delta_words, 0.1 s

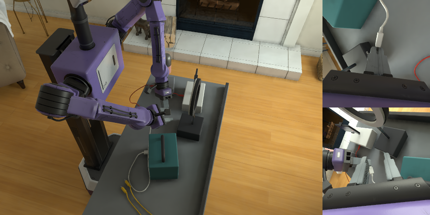R 5 917 752, 54 62 57, 35 45 -82, 36. L -3 1017 865, 11 87 -48, -46 47 75, 3. Base. Camera 1140, -2 75 66, 100 2 0

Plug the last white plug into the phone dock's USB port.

R right 2 down 5 away 37 tipaway 6 cw 3 tipleft 3 L right 10 down 6 away 28 tipnear 2 cw 7 tipright 2 close 3 B500500500
